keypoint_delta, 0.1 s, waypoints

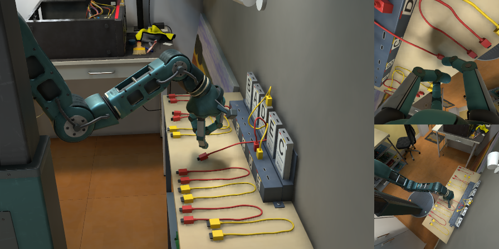R 52 619 1055, 6 99 12, -98 8 -20, 27, tips 0 22 124, 19 11 153, -19 11 152. Base. Camera 688, 0 48 88, 100 0 0

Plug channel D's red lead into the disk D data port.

R489507495513494509523500511t500500499i500500500m500500500 B500500500
